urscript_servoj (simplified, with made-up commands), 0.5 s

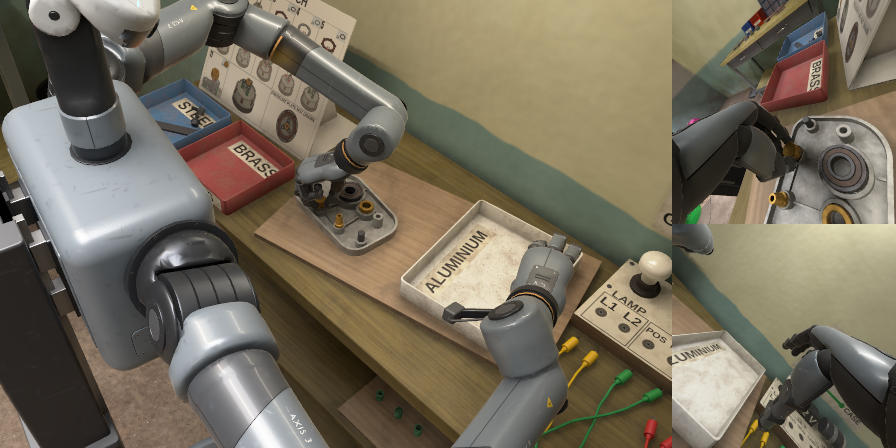R joints -17 86 -2 113 -55 10 127, 540 -289 195, 49 19 -85, 73 45 52, 96, tips 17 -13 122, 29 106 123, 6 107 125, -18 107 121. L joints 79 46 -93 87 -84 103 11, 437 150 58, 0 2 -100, 70 -71 -1, 12, tips 16 -29 123, 25 -63 125, 6 -52 124, -14 -43 57. Torso joints 766. Camera -60 -655 969, 39 58 -72, 84 -54 2
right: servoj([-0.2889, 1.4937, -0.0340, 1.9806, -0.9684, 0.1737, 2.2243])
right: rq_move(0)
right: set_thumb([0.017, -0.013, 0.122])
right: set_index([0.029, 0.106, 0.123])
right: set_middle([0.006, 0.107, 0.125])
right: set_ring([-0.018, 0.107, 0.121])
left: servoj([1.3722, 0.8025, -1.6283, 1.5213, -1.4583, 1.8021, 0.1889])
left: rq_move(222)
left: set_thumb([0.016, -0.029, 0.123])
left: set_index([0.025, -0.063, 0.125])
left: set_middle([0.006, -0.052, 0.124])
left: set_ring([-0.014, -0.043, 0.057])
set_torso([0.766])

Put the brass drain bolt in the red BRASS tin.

right: servoj([-0.2933, 1.4944, -0.0301, 1.9831, -0.9684, 0.1727, 2.2247])
right: set_index([0.029, 0.106, 0.124])
left: servoj([1.1887, 0.9495, -1.4837, 1.4300, -1.1077, 1.5845, 0.8791])
left: rq_move(255)
left: set_thumb([0.019, -0.044, 0.119])
left: set_index([0.024, -0.053, 0.122])
left: set_middle([0.006, -0.048, 0.122])
left: set_ring([-0.013, -0.042, 0.056])
